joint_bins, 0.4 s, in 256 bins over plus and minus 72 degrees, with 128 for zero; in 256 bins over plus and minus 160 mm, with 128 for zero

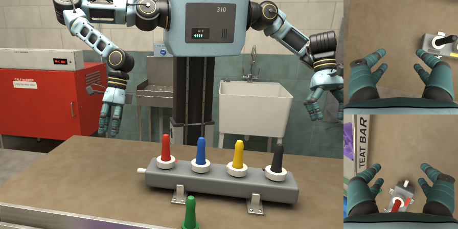R joints 31 98 -69 137 -139 60 65, 330 -388 189, 28 -22 -93, -95 6 -30, 80, tips 19 -48 131, 19 48 131, -19 48 131, -19 -48 131. L joints 18 53 -25 122 -137 85 -63, 481 259 251, 42 -4 -90, -22 -97 -6, 60, tips 19 38 131, 19 -38 131, -19 -38 131, -19 38 131. Torso joints 913. Base. Camera 1101 -337 493, -93 18 -32, 19 98 0

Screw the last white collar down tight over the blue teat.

122 142 115 124 107 105 125 182 128 128 128 128 128 128 128 128 128 128 128 128 128 128 128 128 128 128 128 137 128 128 128 128 128 128 128 128 128 128 128 128 128 128 128 128
